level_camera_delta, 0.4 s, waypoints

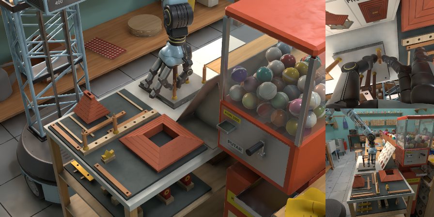R 16 1097 1551, -6 100 -3, -90 -7 -43, 8, tips 0 -17 175, 30 102 174, 0 13 178, -30 98 175. Camera 2041, -1 62 79, 100 2 0

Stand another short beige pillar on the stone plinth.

R500505500501500500503t500499500i500500501m500501500r500500500
